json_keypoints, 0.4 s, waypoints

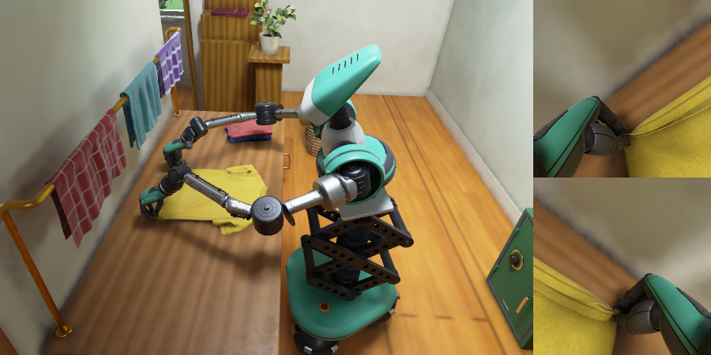R 732 -162 823, 8 -1 -100, 99 -8 8, 0, tips 15 40 125, 22 51 126, 2 47 125, -12 47 122, -27 49 109. L 754 125 822, 7 0 -100, -99 9 -8, 0, tips 13 -39 125, 17 -53 126, 4 -52 126, -13 -47 122, -27 -49 109. Base. Camera 403 1166 1737, -4 -81 -59, -100 3 2
{"right": {"points": [723.0, -160.7, 942.5, 722.4, -160.8, 822.1, 742.2, -162.5, 823.6], "thumb": [14.7, 39.9, 124.6], "index": [22.1, 51.4, 126.0], "middle": [2.3, 47.0, 124.8], "ring": [-12.3, 46.6, 121.5], "little": [-27.2, 49.3, 109.4]}, "left": {"points": [745.3, 125.9, 941.2, 744.4, 126.3, 820.8, 764.2, 124.5, 822.3], "thumb": [12.7, -39.2, 125.2], "index": [16.7, -52.8, 126.0], "middle": [4.4, -52.3, 125.7], "ring": [-12.8, -47.3, 121.6], "little": [-27.3, -49.1, 109.5]}, "base": [0.0, 0.0, 0.000]}

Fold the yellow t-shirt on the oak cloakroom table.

{"right": {"points": [719.5, -163.3, 962.6, 721.9, -163.6, 842.2, 741.7, -165.3, 844.2], "thumb": [19.1, 71.2, 109.3], "index": [18.8, 31.5, 116.9], "middle": [4.6, 39.2, 120.4], "ring": [-12.3, 46.6, 121.6], "little": [-27.1, 49.2, 109.4]}, "left": {"points": [741.8, 129.6, 961.2, 743.4, 129.9, 840.8, 763.2, 128.1, 842.7], "thumb": [18.8, -73.0, 109.6], "index": [19.0, -32.8, 117.2], "middle": [4.7, -43.9, 121.2], "ring": [-12.8, -47.2, 121.6], "little": [-28.0, -49.4, 109.4]}, "base": [0.1, 0.0, 0.000]}
